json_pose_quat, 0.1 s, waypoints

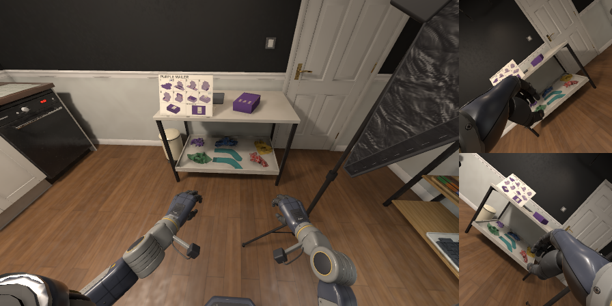R 421 -156 33, 51 13 -85, 82 20 53, 22, tips 15 28 125, 21 65 125, 4 66 125, -13 66 122, -27 68 109. L 422 143 34, 52 -13 -85, -82 20 -53, 23, tips 15 -28 125, 21 -65 125, 4 -65 125, -12 -66 121, -28 -68 109. Base. Head 3 40. Camera 115 4 560, 76 4 -65, 5 -100 0
{"right": {"position": [0.421, -0.156, 0.033], "rotation": [0.169, 0.594, 0.756, 0.218], "gripper": 0.022, "thumb": [0.015, 0.028, 0.125], "index": [0.021, 0.065, 0.125], "middle": [0.004, 0.066, 0.125], "ring": [-0.013, 0.066, 0.122], "little": [-0.027, 0.068, 0.109]}, "left": {"position": [0.422, 0.143, 0.034], "rotation": [0.172, -0.592, 0.757, -0.218], "gripper": 0.023, "thumb": [0.015, -0.028, 0.125], "index": [0.021, -0.065, 0.125], "middle": [0.004, -0.065, 0.125], "ring": [-0.012, -0.066, 0.121], "little": [-0.028, -0.068, 0.109]}, "base": [0.000, 0.000, 0.000], "head": [0.051, 0.701]}

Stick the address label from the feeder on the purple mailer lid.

{"right": {"position": [0.422, -0.157, 0.033], "rotation": [0.170, 0.593, 0.755, 0.219], "middle": [0.004, 0.065, 0.126], "ring": [-0.012, 0.066, 0.122]}, "left": {"thumb": [0.016, -0.027, 0.124], "index": [0.020, -0.065, 0.125], "middle": [0.003, -0.065, 0.124]}, "base": [0.075, 0.050, 0.032], "head": [0.063, 0.695]}
